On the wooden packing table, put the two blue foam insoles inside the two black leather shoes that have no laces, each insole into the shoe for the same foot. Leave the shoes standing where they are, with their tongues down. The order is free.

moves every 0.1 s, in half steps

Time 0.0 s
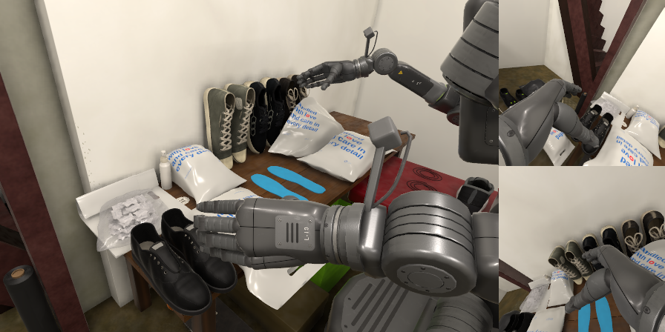C529 R553556493422545456451500587096t515488623i521606624m504606625r487607622l472604602e673566478 L503564334469553579595514528096t515512623i521394624m504394625r487393622l472396602e613535274

hold
hold
L498502502
L497506506502502500500
L495510511
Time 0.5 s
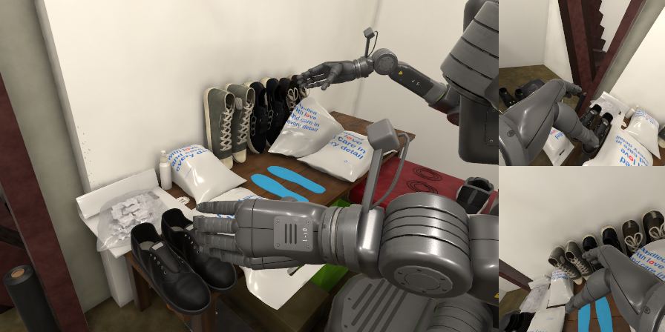C529 R553556493422545456451500587096t515488623i521606624m504606625r487607622l472604602e674566478 L502564335470552580595514527096t515512623i521394624m504394625r487393622l472396602e612536274

L494514517502504500500
L493518521502506498500
R500498500 L490522528504508497500e474532501
L488526534504508497500e471540506
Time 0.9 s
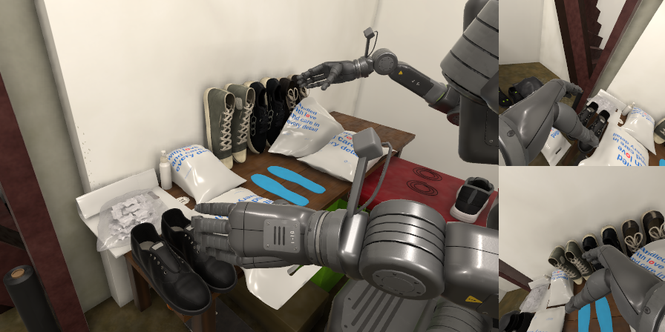C529 R553556493422545456451500587096t515488623i521606624m504606625r487607622l472604602e674566478 L501568340473551582596513524096t515512623i521394624m504394625r487393622l472396602e609540274

L487530542504510499500e467546508
L486532548502512500500e461548509
L487534554502514500500e459552511
L484534563502516500500e451554513
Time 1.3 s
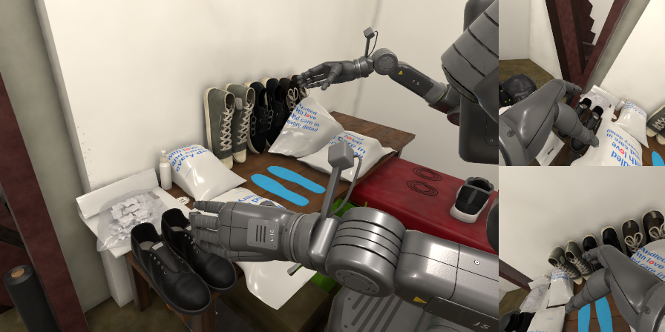C529 R553556493422545456451500587096t515488623i521606624m504606625r487607622l472604602e674566478 L499575349480549585598512516096t515512623i521394624m504394625r487393622l472396602e602549276

L485536571502520500500e444554516
L484536577500522500500
L485536583498522500500
L486536589496524503500
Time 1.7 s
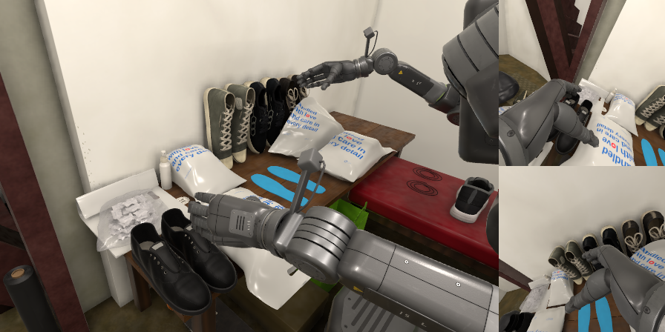C529 R553556493422545456451500587096t515488623i521606624m504606625r487607622l472604602e674566478 L496582365492549587599512502096t515512623i521394624m504394625r487393622l472396602e590560279

L487532597495526505500e421550531
L489530600491530507500e416548535
L489528600489530510500
L489526600487532512500
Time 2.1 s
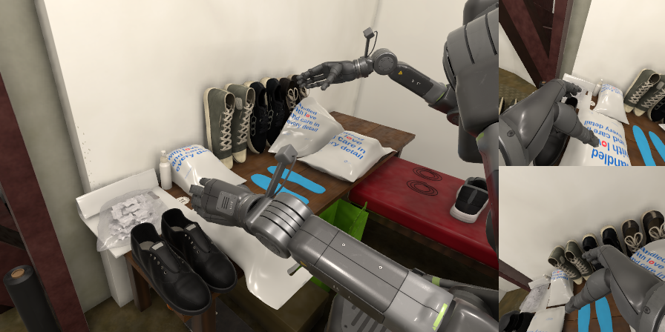C529 R553556493422545456451500587096t515488623i521606624m504606625r487607622l472604602e674566478 L494588384507554584597517482096t515512623i521394624m504394625r487393622l472396602e574569285

L487524601484532514500
L487522597480532517500
L484522591477532521500
L479520582473532524500e395500546
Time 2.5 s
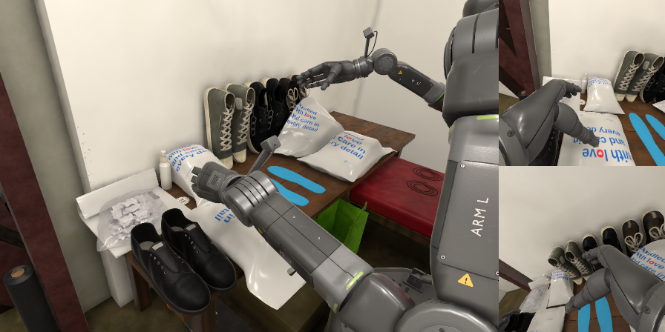C529 R553556493422545456451500587096t515488623i521606624m504606625r487607622l472604602e674566478 L491594402517566573588523459096t515512623i521394624m504394625r487393622l472396602e555573294

L473518572469530528500e395488544
L464516561466528531500e395478544
L454516548464526533500e401470543
L444514534462522531500e403460541
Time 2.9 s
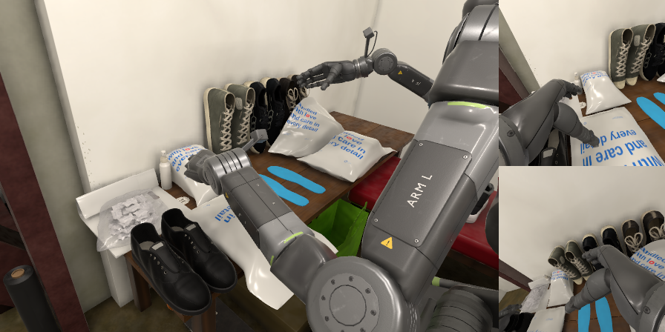C529 R553556493422545456451500587096t515488623i521606624m504606625r487607622l472604602e674566478 L484598413514584553573527438096t515512623i521394624m504394625r487393622l472396602e535570302

L440510520461516525500e408452536
L438506506460506515500e414444534
L445504493460492501500e424440532
L453502480462476485500e431438529
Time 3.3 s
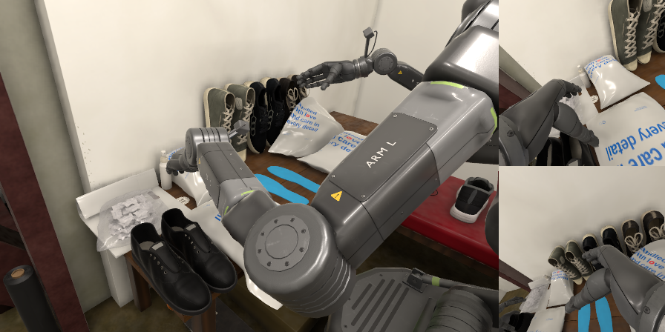C529 R553556493422545456451500587096t515488623i521606624m504606625r487607622l472604602e674566478 L472601413509596528570514430096t515512623i521394624m504394625r487393622l472396602e518559309

L464500469464456471500e441438526
L474500459469442464500e449442523
L482496454473432467500e458446520
L487496451476426471500e466454517
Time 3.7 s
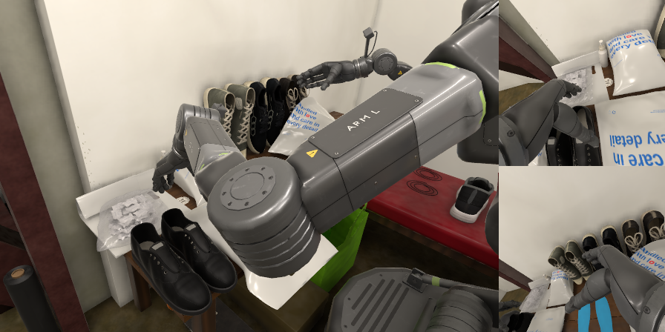C529 R553556493422545456451500587096t515488623i521606624m504606625r487607622l472604602e674566478 L468601404522596515591485462096t515512623i521394624m504394625r487393622l472396602e508548313

L487492451477422477500e470456518
L489492449478422483500e472460520
L491492449476422489500e476464519
L495496448475424495500e477466525
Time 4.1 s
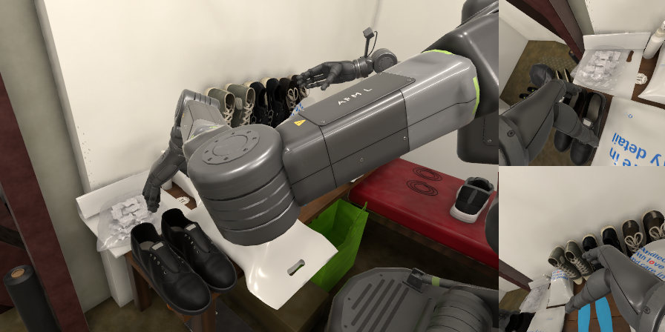C529 R553556493422545456451500587096t515488623i521606624m504606625r487607622l472604602e674566478 L465600394526596513595472515096t515512623i521394624m504394625r487393622l472396602e503540316

L500500454472428504500e476468535
L507506465471440508500e478474545
L513510480471454512500e479480555
L518512496472470514500e480484563
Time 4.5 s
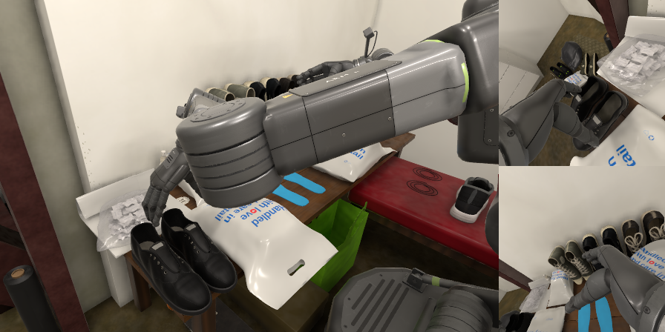C529 R553556493422545456451500587096t515488623i521606624m504606625r487607622l472604602e674566478 L466602388517598503583484553096t515512623i521394624m504394625r487393622l472396602e499535323

L517512504472484516500e483484567
L515510508472492516500e485484569
L511504509472496516500e487482568
L507500507474496518500e489482566
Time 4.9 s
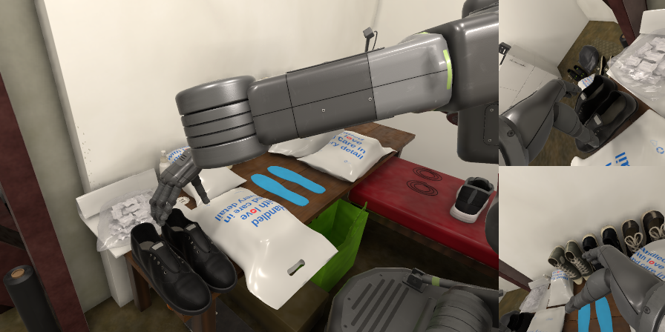C529 R553556493422545456451500587096t515488623i521606624m504606625r487607622l472604602e674566478 L468604388507599485580503560096t515512623i521394624m504394625r487393622l472396602e496531335

L501494504477498521500e492480562
L494486499479498523500e495478553
L491480495479496523500e496476549
L489478491481494523500e496476545
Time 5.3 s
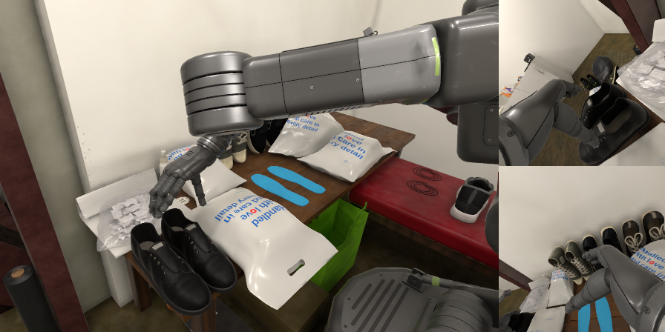C529 R553556493422545456451500587096t515488623i521606624m504606625r487607622l472604602e674566478 L466601388493595471577524560096t515512623i521394624m504394625r487393622l472396602e494527345

L487476492485494522500e497476541
L485474490487494520500e499476534
L483474490488496520500e500476530
L484474488488496520500e501480526
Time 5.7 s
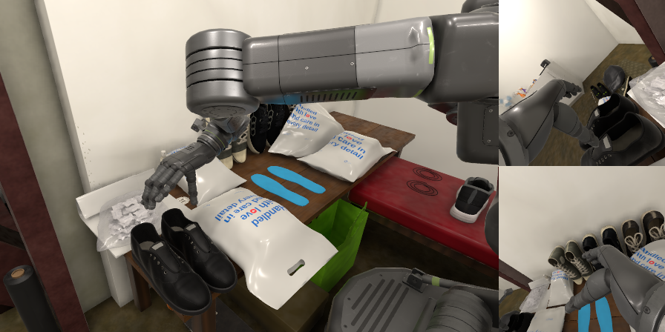C529 R553556493422545456451500587096t515488623i521606624m504606625r487607622l472604602e674566478 L463597386481591463570539559096t515512623i521394624m504394625r487393622l472396602e494522352

L486476488490496517500e501482522
L487478490492494515500e501484520
L489482491496496513500e500488516
L491482493495498511500e502490512
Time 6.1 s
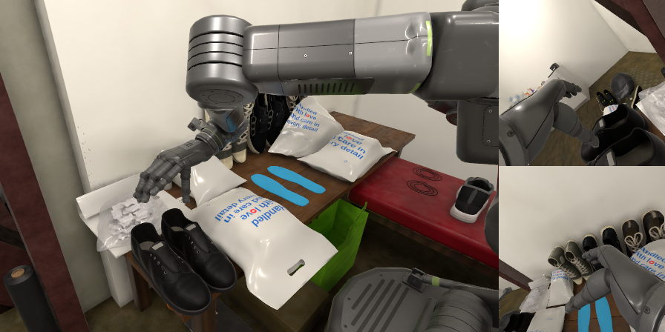C529 R553556493422545456451500587096t515488623i521606624m504606625r487607622l472604602e674566478 L460593384473587458564549559096t515512623i521394624m504394625r487393622l472396602e494519355

L495486495497498506500e501492508
L497490496499498504500e501496508
hold
hold
hold
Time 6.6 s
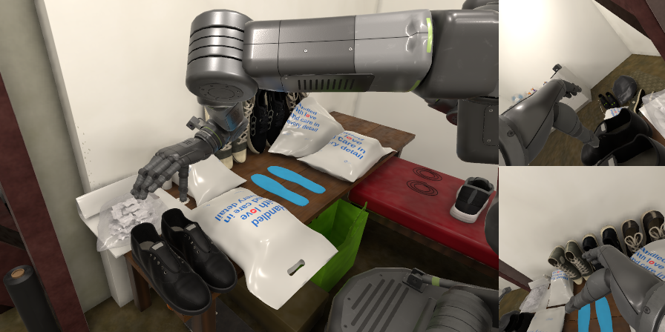C529 R553556493422545456451500587096t515488623i521606624m504606625r487607622l472604602e674566478 L459592383472585456562551559096t515512623i521394624m504394625r487393622l472396602e494518356

hold
hold
hold
L502496498
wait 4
Li499500500m500504500
Li498500500m500524497r500516501l500505502
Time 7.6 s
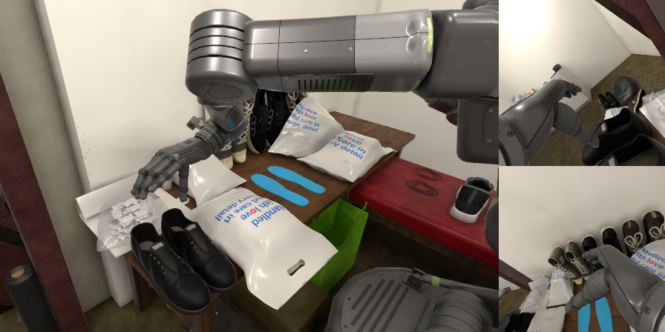C529 R553556493422545456451500587096t515488623i521606624m504606625r487607622l472604602e674566478 L459591383472585456562551559096t515512623i521394624m504394625r487393622l472396602e494517356

Li496500500m501551480r500543492l502529507
Li495500500m502556456r502563465l506558492
Lm502536456r503549448l507559464
Lm501513472r503524456l505535455
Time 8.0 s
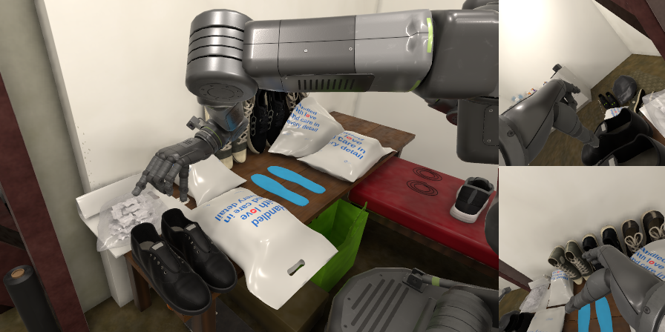C529 R553556493422545456451500587096t515488623i521606624m504606625r487607622l472604602e674566478 L459591383472585456562551559072t515512623i516395624m506454587r489456591l477452596e494517356

Lm501503491r501504479l501509468
Lm500501495l500500488
Lr500499496l501500494
L495506505493500495500
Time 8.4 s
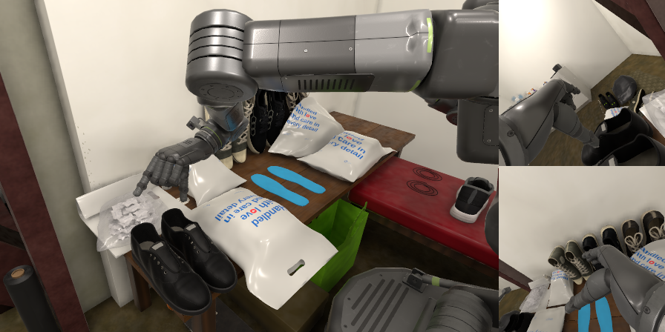C529 R553556493422545456451500587096t515488623i521606624m504606625r487607622l472604602e674566478 L459591383472585456562551559071t515512623i515396624m506456575r490460569l479462563e494517356

L488520514486500488500r500500498l501500498
L475538525477500477500r500500499l500500499
L468552532472500469500
L471558528474502471500
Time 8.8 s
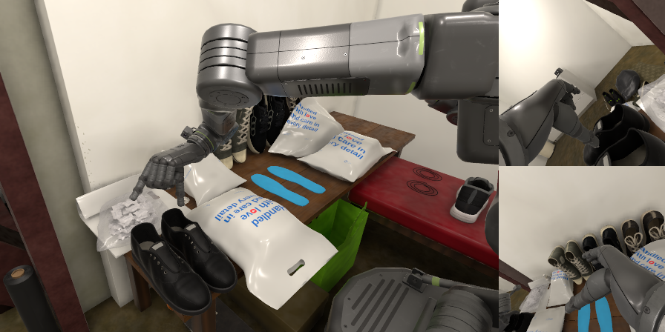C529 R553556493422545456451500587096t515488623i521606624m504606625r487607622l472604602e674566478 L455598387483582445569550553071t515512623i515396624m506456575r490460567l479461560e497523366

L484556516481502480500
L496552503491502491500
L505552493496500497500
L511546489
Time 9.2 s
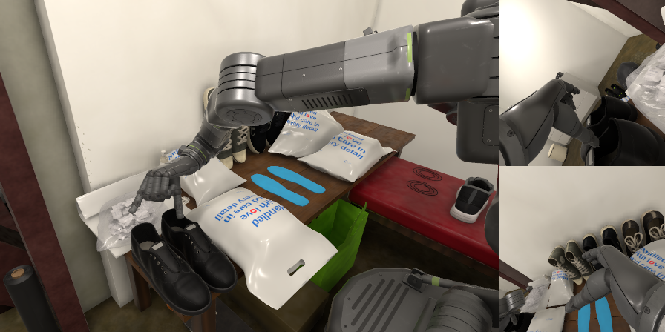C529 R553556493422545456451500587096t515488623i521606624m504606625r487607622l472604602e674566478 L454608388490578438574547548071t515512623i515396624m506456575r490460566l479461560e502533373

L514538486e511524507
L518522483
L521508479
L523488477
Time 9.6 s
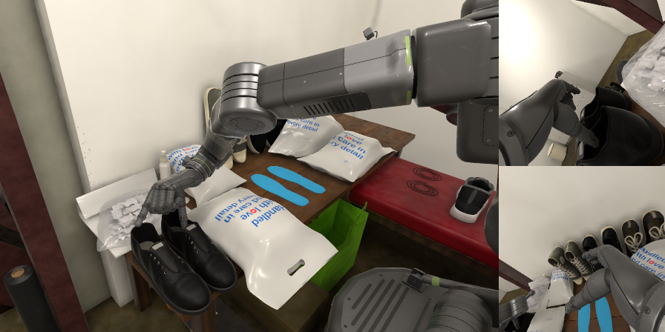C529 R553556493422545456451500587096t515488623i521606624m504606625r487607622l472604602e674566478 L457614385490578438574548548071t515512623i515396624m506456575r490460566l479461560e503536373

L521474477
L521460479502502502500
L523452479502504502500
L527446478507510505500
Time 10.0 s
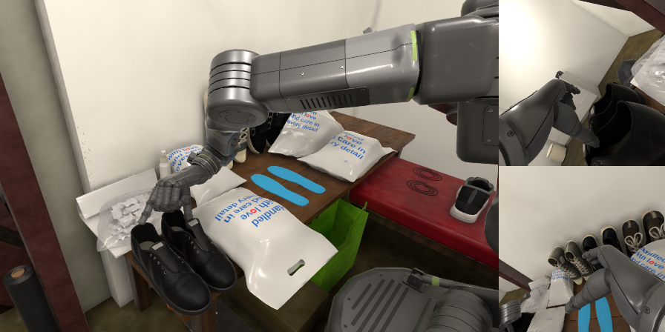C529 R553556493422545456451500587096t515488623i521606624m504606625r487607622l472604602e674566478 L461608382489578439574548547071t515512623i515396624m506456575r490460566l479461560e498529366

L533446473509516509500e475446447
L538450467514524512500
L543456462518530514500
L551470457522534515500
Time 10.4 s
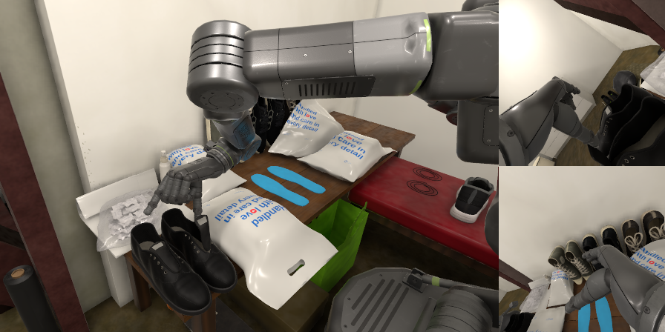C529 R553556493422545456451500587096t515488623i521606624m504606625r487607622l472604602e674566478 L467599376474582448577550540071t515512623i515396624m506456575r490460566l479461560e494520353

L554482454526538517500
L551492457526536515500
L544492464524534511500e502502425
L522478485519528508500e504504427
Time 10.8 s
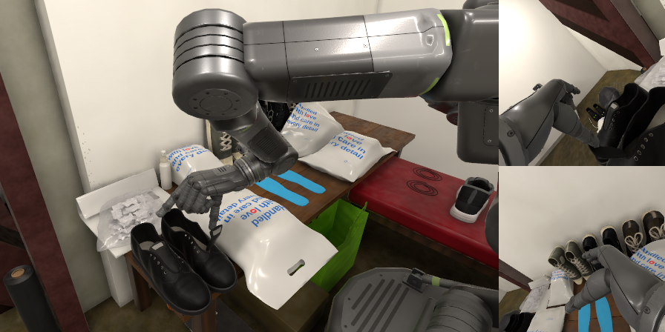C529 R553556493422545456451500587096t515488623i521606624m504606625r487607622l472604602e674566478 L476597369456585471580552530071t515512623i515396624m506456575r490460566l479461560e493517338

L497458506517522506500e507500429
L480450519513514504500e507496443
L478456519508510503500e507492461
L487472512
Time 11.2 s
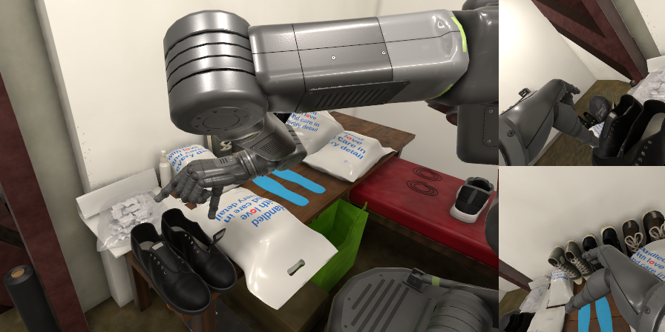C529 R553556493422545456451500587096t515488623i521606624m504606625r487607622l472604602e674566478 L474589372451586484582551525071t515512623i515396624m506456575r490460566l479461560e494517327

hold
hold
hold
hold
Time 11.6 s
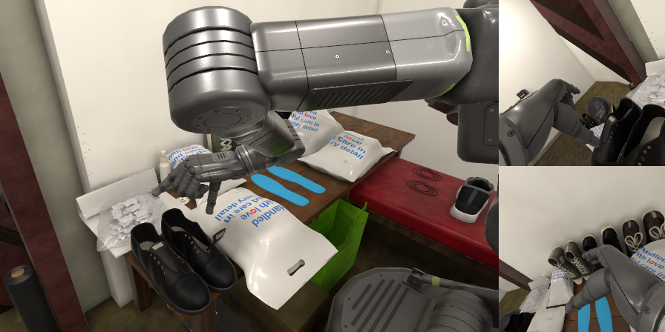C529 R553556493422545456451500587096t515488623i521606624m504606625r487607622l472604602e674566478 L473588373451586485582551525071t515512623i515396624m506456575r490460566l479461560e494516326

L484504500496494497500
L464512503491486493500
L438524506484474488500
L420532509478466483500
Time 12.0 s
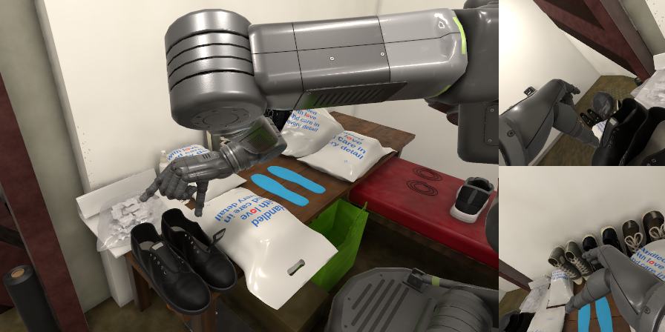C529 R553556493422545456451500587096t515488623i521606624m504606625r487607622l472604602e674566478 L465591373458587473582549530071t515512623i515396624m506456575r490460566l479461560e494517329

L409536510475460481500
L407538510475460479500e498522589
L412536508477464481500
L416532507478466483500
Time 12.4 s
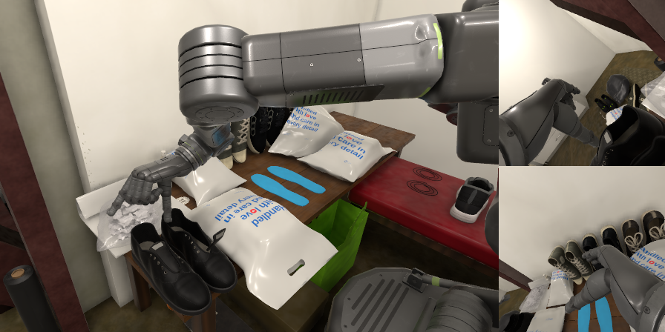C529 R553556493422545456451500587096t515488623i521606624m504606625r487607622l472604602e674566478 L448599374480585451579544544071t515512623i515396624m506456575r490460566l479461560e493521344

L428534504480470487500
L446538501485476490500
L469544496491486493500
L491548493496494497500
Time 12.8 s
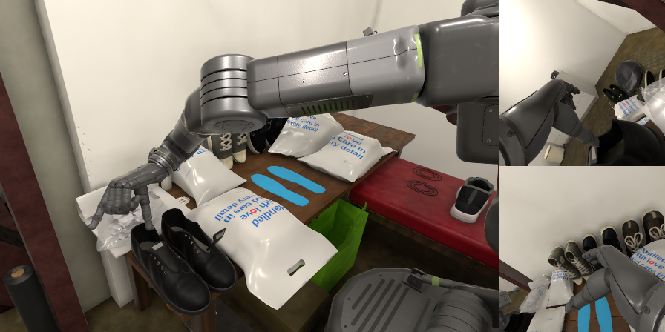C529 R553556493422545456451500587096t515488623i521606624m504606625r487607622l472604602e674566478 L439607374494581442575543551071t515512623i515396624m506456575r490460566l479461560e497531360

L507548489
L513544488
L516530484
L519514479
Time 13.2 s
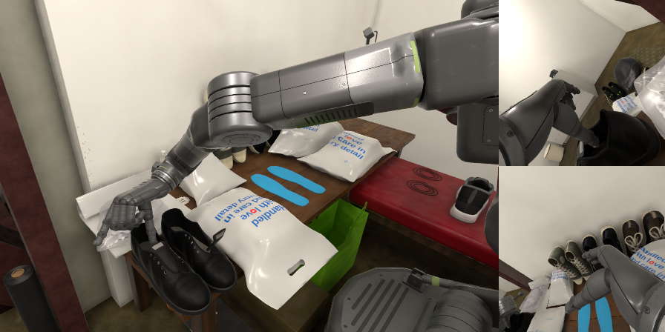C529 R553556493422545456451500587096t515488623i521606624m504606625r487607622l472604602e674566478 L441614372494581441575543551071t515512623i515396624m506456575r490460566l479461560e500537361

L523496477e489484475
L523482477
L523466479500500502500
L521454479500502502500
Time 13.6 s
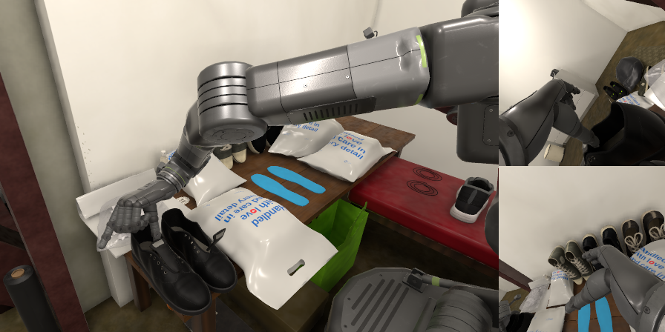C529 R553556493422545456451500587096t515488623i521606624m504606625r487607622l472604602e674566478 L445612368493581441575543551071t515512623i515396624m506456575r490460566l479461560e497533355

L525446476504506503500
L529444474509514507500
L536448469513522510500
L544454464518530514500e493452404
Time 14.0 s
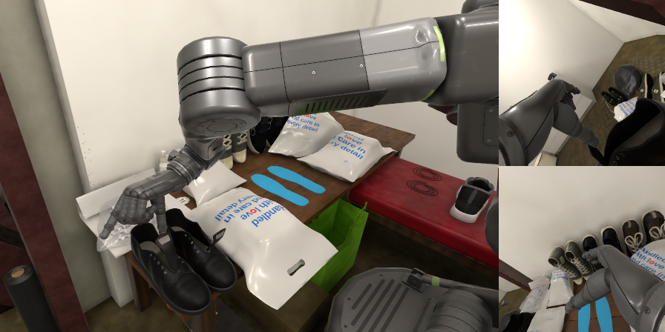C529 R553556493422545456451500587096t515488623i521606624m504606625r487607622l472604602e674566478 L451601363482584448577544545071t515512623i515396624m506456575r490460566l479461560e494524341

L551464457522534517500e502458395
L554478454526538517500e515474385
L553488457526538515500e525492386
L547494461526536513500e534504389
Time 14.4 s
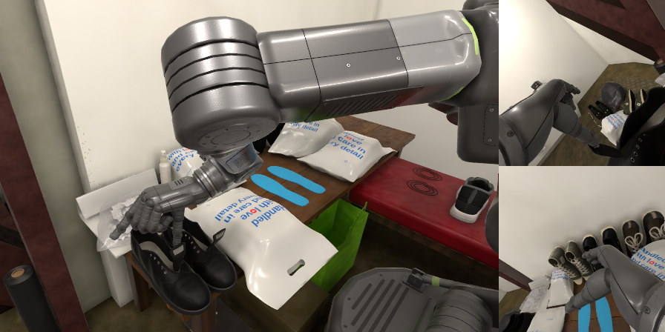C529 R553555493422545456451500587096t515488623i521606624m504606625r487607622l472604602e674566478 L460597355463587469582547533071t515512623i515396624m506456575r490460566l479461560e496518320

L528484480521530509500e533504411
L501462504517524506500e529496430
L483448520513516504500e519486457
L479452521508510503500
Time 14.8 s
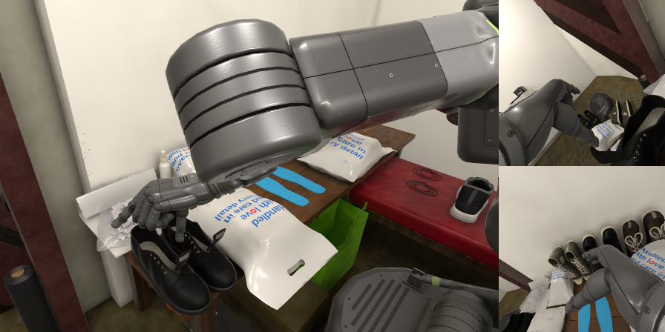C529 R553556493422545456451500587096t515488623i521606624m504606625r487607622l472604602e674566478 L460591356456588484584547526071t515512623i515396624m506456575r490460566l479461560e502517305

L486468514504506503500
L493484507502504502500
hold
L502496500
